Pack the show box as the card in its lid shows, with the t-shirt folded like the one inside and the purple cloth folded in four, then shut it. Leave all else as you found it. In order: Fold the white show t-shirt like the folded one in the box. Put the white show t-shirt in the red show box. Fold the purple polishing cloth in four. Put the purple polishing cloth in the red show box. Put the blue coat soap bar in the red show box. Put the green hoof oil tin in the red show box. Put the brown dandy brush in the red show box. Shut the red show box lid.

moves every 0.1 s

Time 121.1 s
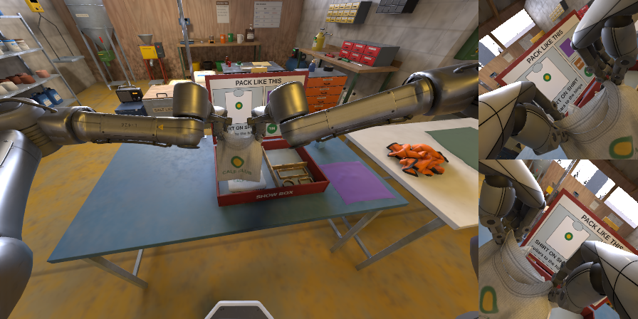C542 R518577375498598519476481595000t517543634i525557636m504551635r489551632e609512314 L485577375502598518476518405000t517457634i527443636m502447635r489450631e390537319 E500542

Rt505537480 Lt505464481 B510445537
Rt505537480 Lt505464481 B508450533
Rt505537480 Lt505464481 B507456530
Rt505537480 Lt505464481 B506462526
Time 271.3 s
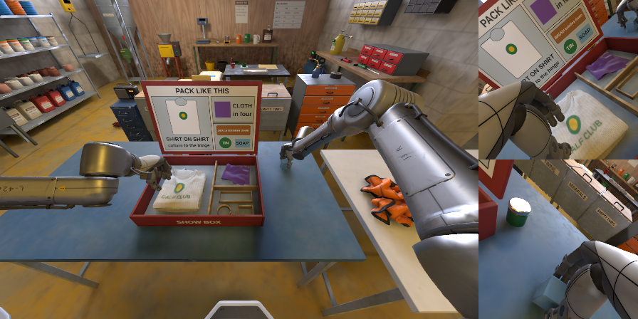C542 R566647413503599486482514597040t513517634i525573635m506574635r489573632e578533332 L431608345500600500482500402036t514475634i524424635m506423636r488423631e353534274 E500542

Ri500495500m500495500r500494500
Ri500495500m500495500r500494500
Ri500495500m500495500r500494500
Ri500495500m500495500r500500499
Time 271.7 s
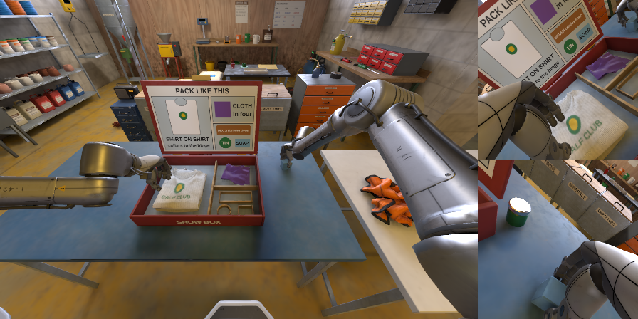C542 R566647413503599486482514597035t513516634i525567636m506567635r489566632e578533332 L431608345500600500482500402036t514475634i524424635m506423636r488423631e353534274 E500542

Ri500494500m500495500
R500495497i500500499m500498500
R500486497t501510500i500498499r501500500
R500477496t502516499i499496499m500499499e514487495
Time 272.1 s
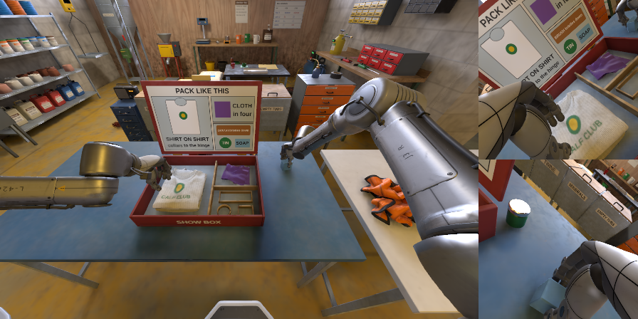C542 R566646413503599486482514597033t513515634i525565635m507565636r489567631e579531331 L431608345500600500482500402036t514475634i524424635m506423636r488423631e353534273 E500542

R500471494t502518498i499493498m500497498r500499500e520484493
R498468490t501514498i499491497m500494497e523481491
R494468485500501500500t501516497i499487496m500491496r499498499e526481489
R489470480500502500500t501516497i499488497m499491497e528483487
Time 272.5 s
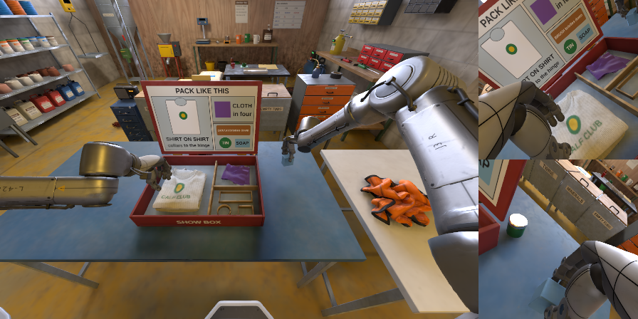C542 R565635411503599486482514597030t513519634i525565636m507566636r489567631e587521328 L431608345500600500482500402036t514475634i524424635m506423636r488423631e353534273 E500542

R485473475t501516497i498489497e530488486
R482477473500501501500t501518497m499493498e529493486
R480482471499501501500t501518497i498491497r501500500e526499488
R479488471499501501500t501518497e522506491
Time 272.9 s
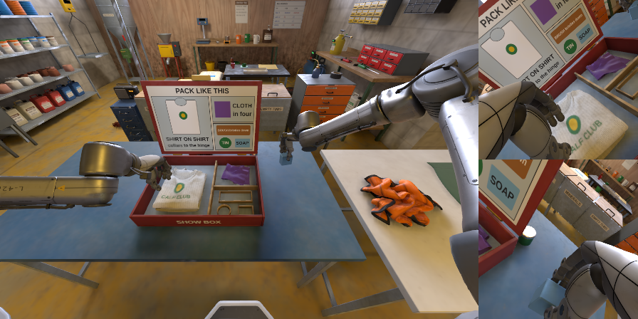C542 R559624402503599487484513598030t513518634i525564636m506565636r488566631e601517321 L431608346500600500482500402036t514475634i524424635m506423636r488423631e353534274 E500542

R480494473499502500500t501518497e515507494
R480498474t501518497e506505498
R479499474499502500500t501518497e501502500
R478500473500502501500t501518497e499501501
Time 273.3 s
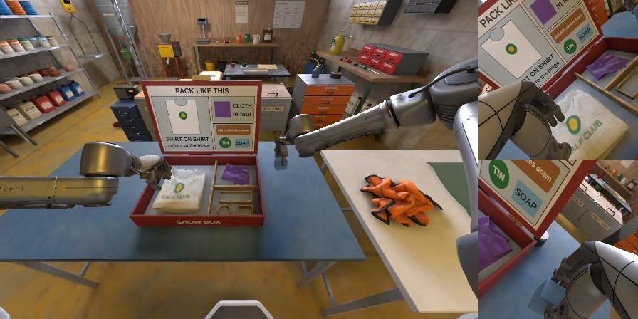C542 R550622392502599487487514598030t513518634i525564636m506565636r489566631e605519319 L431608346500600500482500402036t514475634i524424635m506423636r488423631e353534274 E500542

R477500473500502501500t501518497
R476500473499502500500t501518497
R475499473499502500500t501518497
R475499473t501518497
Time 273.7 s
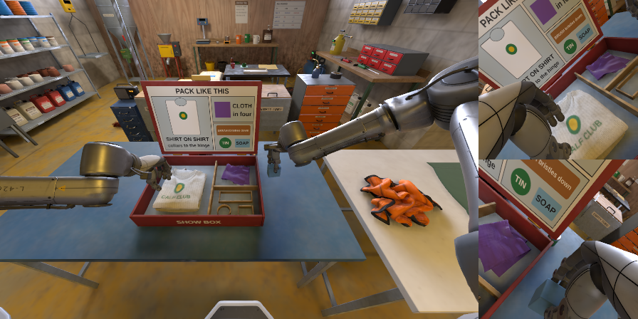C542 R540622381502599486490514599030t513518634i525564636m506565636r489566631e604520320 L431608346500600500482500402036t514475634i524424635m506423636r488423631e353534274 E500542

R475499472500502500500t501518497
R476499472500502500500t501518497
R475499473499502500500t501518497m500493497e484500508
R476499473499502500500t501518497e484500508
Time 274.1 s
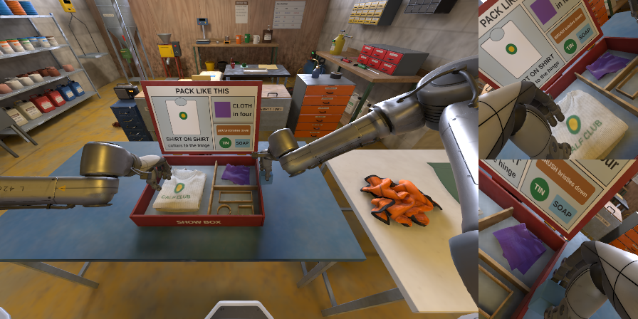C542 R528622368501599486493514599030t513518634i525564636m506565636r489566631e600521322 L431608346500600500482500402036t514475634i524424635m506423636r488423631e353534274 E500542

R477499473500502500500t501518497e483502508
R478499473500502500500t501518497e485501507
R479499474500502500500t501518497e484501507
R480501475499502500500t501518497e483504508
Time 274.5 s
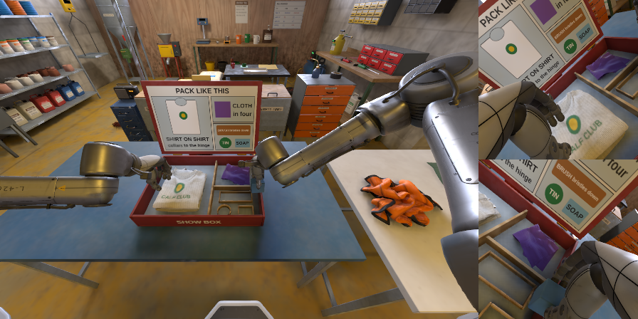C542 R519622359501599487496513599030t513518634i525564636m507565636r489566631e594521325 L431608346500600500482500402036t514475634i524424635m506423636r488423631e353534274 E500542

R481505476499502500500t501518497e482507509
R483511476t501518497e482512509
R484518476500502500500t501518497e481519510
R486520478t501518497e482521509
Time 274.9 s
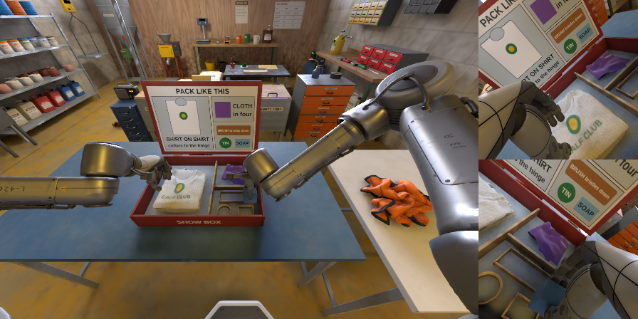C542 R510627348501599486499514599030t513518634i525564636m507565636r489566631e587526329 L431609346500600500482500402036t514475634i524424635m506423636r488423631e354534274 E500542

R489517483500501501500t500518497e485519506
R494511489t500518497r499500500
R498504494t500518497
R500500498t500518497
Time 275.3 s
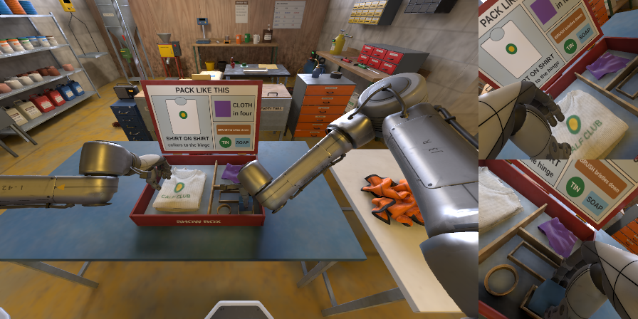C542 R507631343500599486500514599030t513518634i525564636m507565636r489567631e583531331 L431608346500600500482500402036t514475634i524424635m506423636r488423631e354534274 E500542

Rt500518497
R501499499500501500500t500518497
Rt500518497
Rt500518497
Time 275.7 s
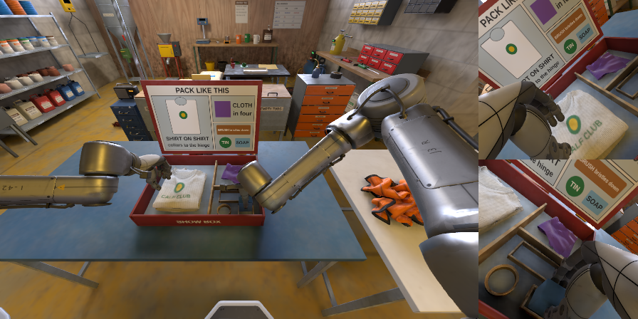C542 R507631343500599486501514599030t513518634i525564636m507565636r488567631e583531331 L431608346500600500482500402036t514475634i524424635m506423636r488423631e354534274 E500542

Rt500518497
R502499499502500500500t500518497
R502500499504500500500t500518497
R502501499505500500500t500518497
R502502499505500500500t500518497
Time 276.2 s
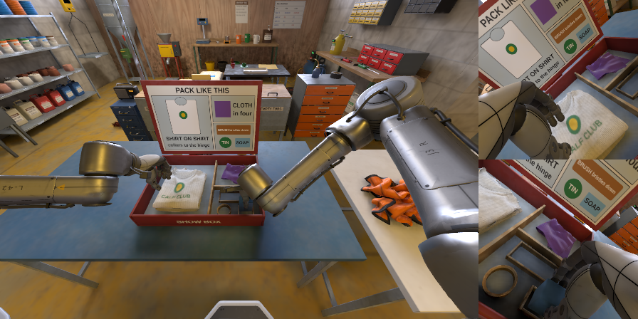C542 R507632343500600491501509600030t513518634i525564636m507565636r488567631e583532331 L431608346500600500482500402036t514475634i524424635m506423636r488423631e354534274 E500542

R502503498505500500500t500518497
R502505498505500500500t500518497
R501505498505500500500t500518497
R501507498504500500500t500518497
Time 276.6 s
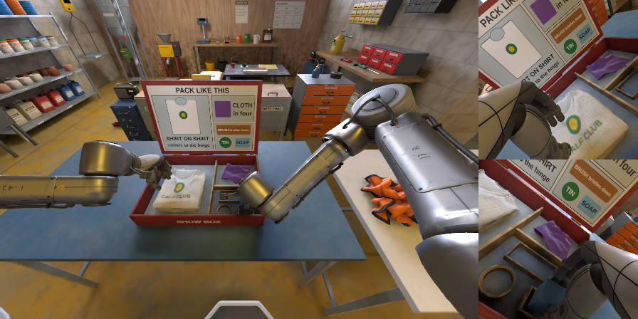C542 R507634343500600498501502600030t513518634i525564636m507565636r488567631e582536332 L431608346500600500482500402036t514475634i524424635m506423636r488423631e354534274 E500542

R501509498t500518497
R501511499501500500500t500518497e497511501
R501512499t500518497e496510501
R501512499t500518497e498509502
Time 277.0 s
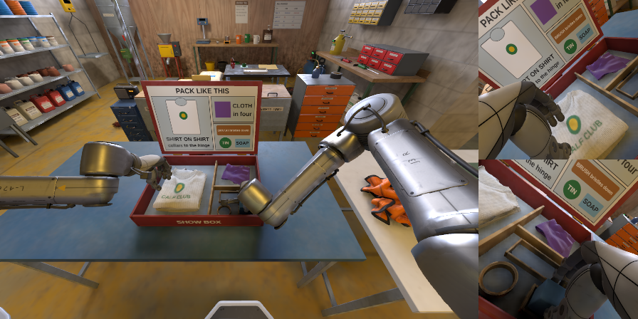C542 R507639343500600500501500600030t513518634i525564636m507565636r488567631e581541332 L431608346500600500482500402036t514475634i524424635m506423636r488423631e354534274 E500542

R501509499t500518497e499508501
R500504499t500518497e499505501
R501501499t500518497e500502500
R501500499t500518497
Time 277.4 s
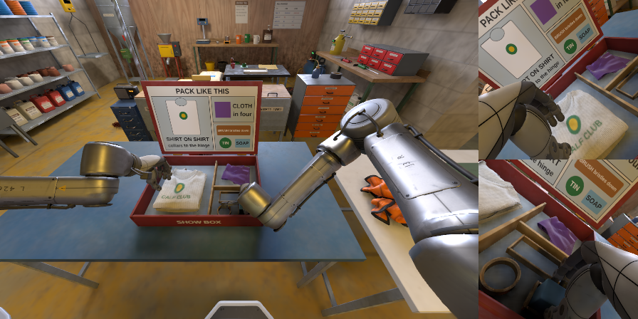C542 R507642343500600500501500600030t513518634i525564636m507565636r488567631e580544332 L431608346500600500482500402036t514475634i524424635m506423636r488423631e354534274 E500542

Rt500518497
Rt500518497
Rt500510499i499495498m500496498
R501500500t500501500i500499500m500499500
Rt500499500i500501500m500501500r500501500
R501500500
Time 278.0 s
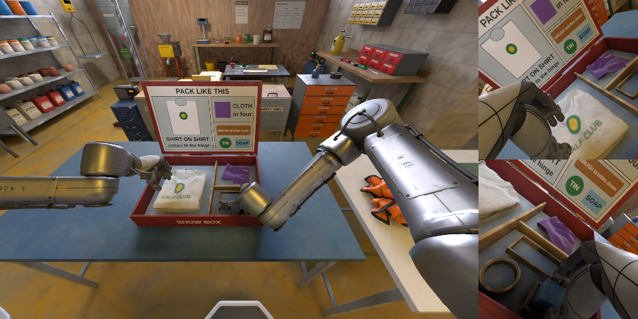C542 R507642344500600500501500600033t513516634i525565636m507566636r488567631e581544332 L431608346500600500482500402036t514475634i524424635m506423636r488423631e354534274 E500542

Rt500500499i500501500m500501500r500502500
Rt500499500i500502500m500502500r500502500
Rt499496500i500505500m500505500r500505500
Rt499495500i500510500m500510500r500511500
R501496499t499495499i500515499m500515499r500513501
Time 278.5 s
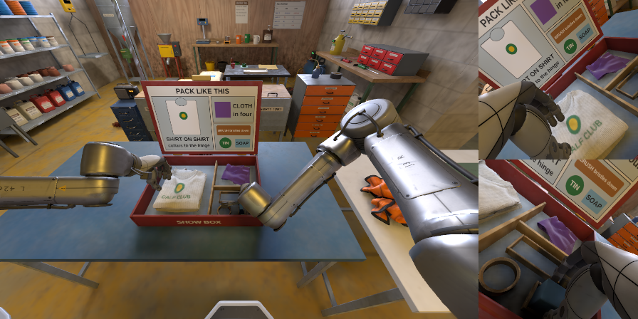C542 R508643344500600500501500600042t512512634i525570636m507571636r488573631e581544332 L431608346500600500482500402036t514475634i524424635m506423636r488423631e354534274 E500542

R501489499499500500500t499495499i500515499m500515499r500513501
R501481500497498500500t500498500
R500475501497496500500t500501501m500504500e506472498
R501473502497493500500
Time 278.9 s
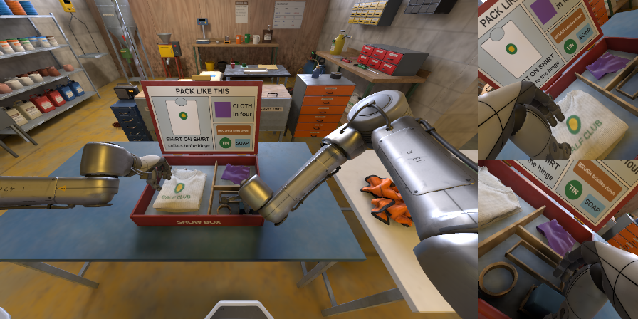C542 R508637344500600497499503600061t512508634i525585635m507586635r488586632e582537332 L431608346500600500482500402036t514475634i524424635m506423636r488423631e354534274 E500542

R503473504497491500500t500503500
R505474505497489500500t501503500
R506475507498488500500t501503500
R506478507498489500500t500503500e513476491
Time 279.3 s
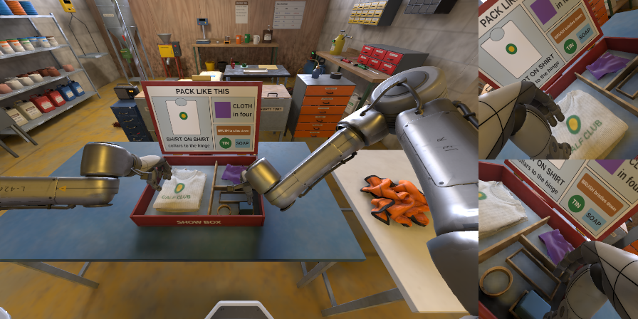C542 R509626346501600493483507598057t512512634i525585635m507586635r488586632e589526328 L431609346500600500482500402036t514475634i524424635m506423636r488423631e354534274 E500542

R505484506499492500500t500503500e509480493
R504490504499495500500t500503500e506488495
R502495501
hold
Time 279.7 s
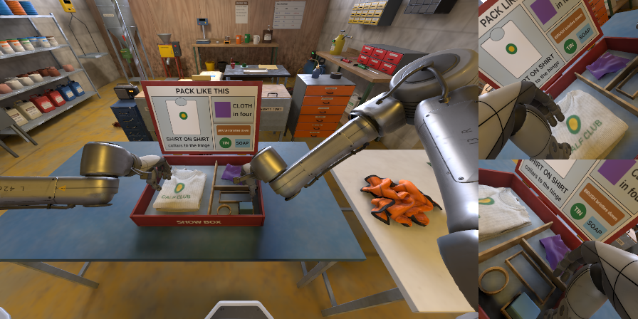C542 R510621348502600492475509596054t513515634i525585635m507586635r488586632e591520326 L431608346500600500482500402036t514475634i524424635m506423636r488423631e354534274 E500542

hold
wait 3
R502500500
hold
hold
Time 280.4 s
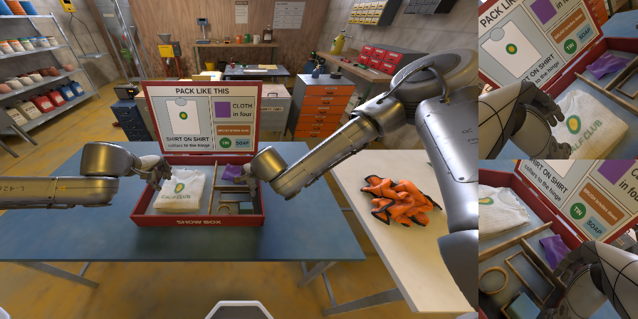C542 R510621348502600492475509596054t513516634i525585635m507586635r488586632e591520326 L431608346500600500482500402036t514475634i524424635m506423636r488423631e353534274 E500542

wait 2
R502499499 B500500502
R504499498 B500499504
R505500498500501500500 B500498507
R506500498500502500500 B501497509
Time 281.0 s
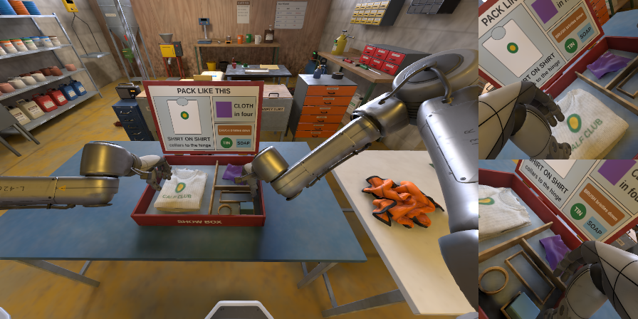C542 R512621348502600492476509597054t513516634i525585635m507586635r488586632e593520326 L431608346500600500482500402036t514475634i524424635m506423636r488423631e354534274 E500542

R508499497500503500500 B501496511
R509499497500503500500 B501496513
R510500497500503500500 B500495515
R511499497500503500500 B501495516
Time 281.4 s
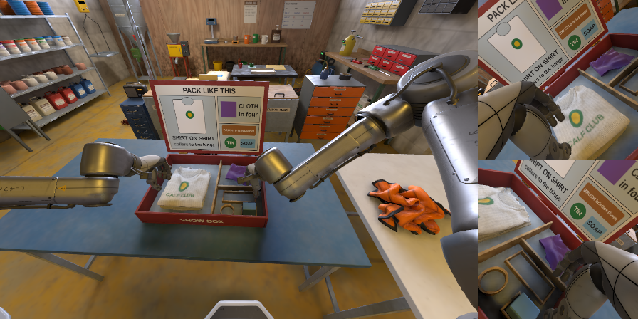C542 R515621347502600492480509598054t513516634i525585635m507586635r488586632e595520325 L431608346500600500482500402036t514475634i524424635m506423636r488423631e353534274 E500542

R512499496500504500500 B501494518
R513500496500504500500 B501494520
R513500496500504500500 B501493522
R514499495500504500500e507498496 B501493522
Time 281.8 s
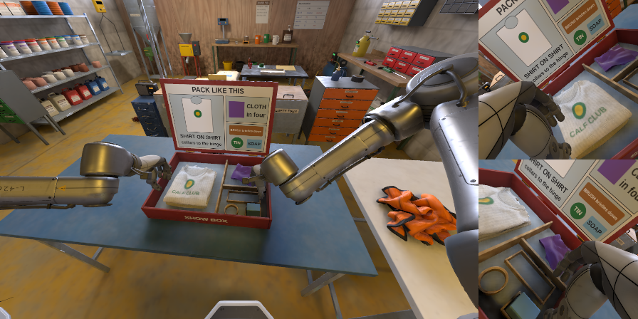C542 R519621346501600491485509599054t513516634i525585635m507586635r488586632e599521323 L431608346500600500482500402036t514475634i524424635m506423636r488423631e353534274 E500542

R514499494500504500500 B501492523
R515499494500505500500 B501492524
R515500494500505500500 B502492525
R515500494500505500500 B502492525
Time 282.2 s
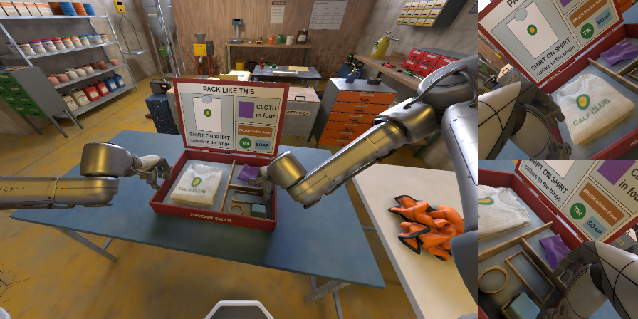C542 R525621344501600491492509599054t513516634i525585635m507586635r488586632e603521321 L431608346500600500482500402036t514475634i524424635m506423636r488423631e353534274 E500542

R515499494500505500500 B502492525
R515499493500505500500 B501493524
R514500492500505500500 B501493524
R513500492500505499500e505499497 B501492524
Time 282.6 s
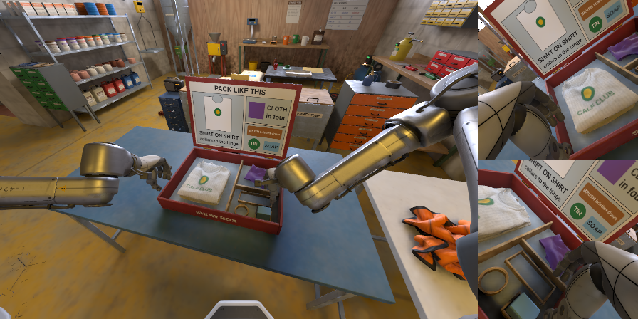C542 R530621342500600491498509600054t513516634i525585635m507586635r488586632e607522320 L431608346500600500482500402036t514475634i524424635m506423636r488423631e353534272 E500542

R513499493500504499500e506498496 B501492523
R513499494500504500500e507499495 B501493521
R513500494500504500500 B501494520
R511500494500504500500 B501494519
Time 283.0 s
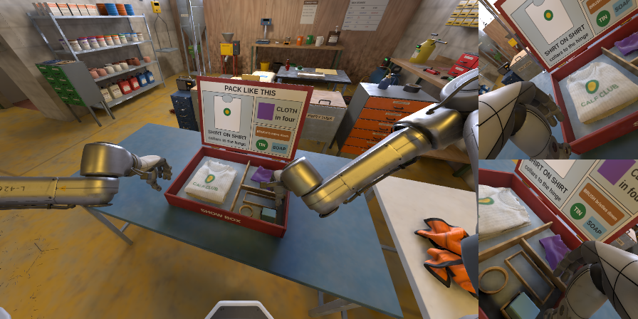C542 R536621339500600492505508600054t513516634i525585635m507586635r488586632e611521317 L431608346500600500482500402036t514475634i524424635m506423636r488423631e353534274 E500542

R509499494500504500500 B501494518
R508499494500503500500 B501495516
R508500495500502500500e500493498 B501496514
R506500495500502500500e489480501 B501497511
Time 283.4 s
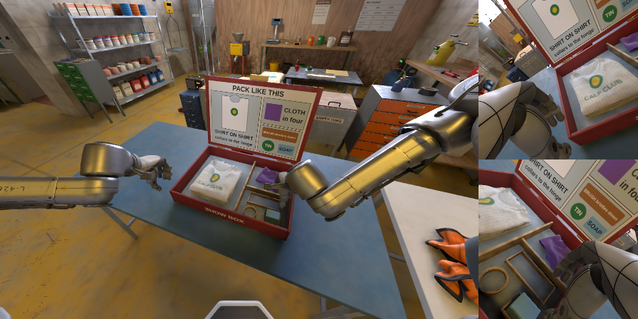C542 R539621337499600491509509599054t513516634i525585635m507586635r488586632e612521316 L431608346500600500482500402036t514475634i524424635m506423636r488423631e353534273 E500542

R504499496500502500500e481471503 B501497510
R504499497e481473503 B500497508
R503498498500501500500e485481502 B500498505
R503499498e492490501
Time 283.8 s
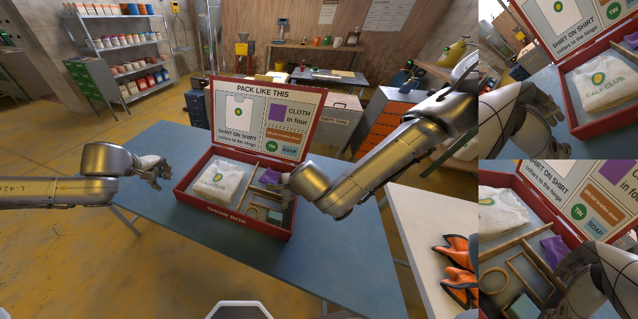C542 R541621336499600492512509599054t513516634i525585635m507586635r488586632e606511316 L431608346500600500482500402036t514475634i524424635m506423636r488423631e354534274 E500542

hold
hold
R500499499
hold
hold
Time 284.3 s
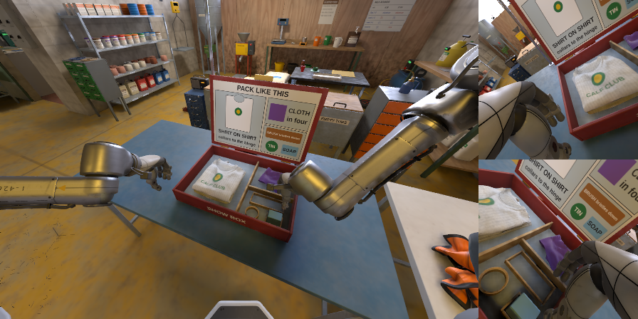C542 R541621336499600492512509599054t513516634i525585635m507586635r488586632e605510316 L431608346500600500482500402036t514475634i524424635m506423636r488423631e353534274 E500542

hold
Rt500499500i500502501
Rt499494501i500508502m500504501r500494498
Rt497485501i500517502m500513501r499475487
Rt497479499i500518500m500521500r500461466
Rt497481498i500516498m500521499r501466451
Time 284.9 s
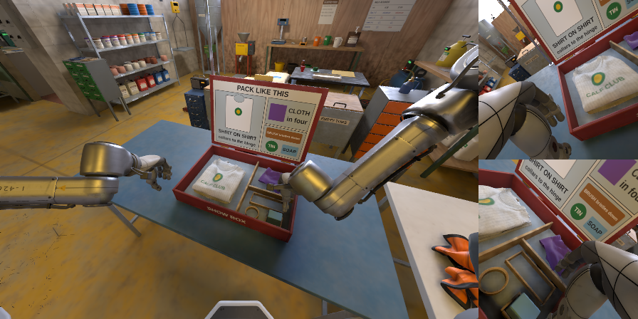C542 R541621336499600492512509599083t510501635i525603637m507599637r487559616e605510316 L431608346500600500482500402036t514475634i524424635m506423636r488423631e353534274 E500542

Ri500510498m500514499r502484456
Rr501497476
hold
Rr500501497
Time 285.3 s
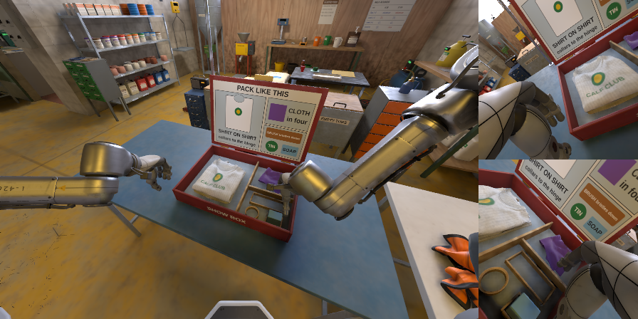C542 R541621336499600492512509599104t509490633i525611635m507613636r489543573e605510316 L431608346500600500482500402036t514475634i524424635m506423636r488423631e353534274 E500542

R505499500500498500500t501505501i500498500m500497500
R513498503501495501500t501509501i500495500m500493500r500500499e525509487
R523498507501492501500t502511501i500493500m500490500e543516476
R531498510502489501500t502510500i501496499m500489500e552519467
